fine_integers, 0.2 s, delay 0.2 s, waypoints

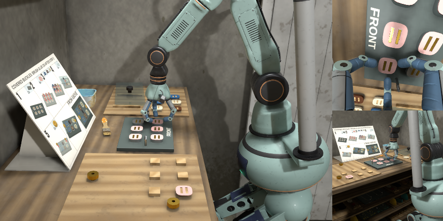R 360 -48 34, 0 0 -100, 95 -32 0, 49, tips 0 -33 133, 28 16 133, -28 16 133. Base. Camera 361 1170 539, -3 -93 -36, -100 2 3
35964,-4755,3429,25497,18294,-36,4897,0,-3288,13291,2791,1617,13335,-2804,1607,13281,0,0,0

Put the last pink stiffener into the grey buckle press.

35149,-259,7796,25482,18318,-40,4926,0,-3305,13293,2824,1625,13346,-2819,1605,13272,-46,-23,2
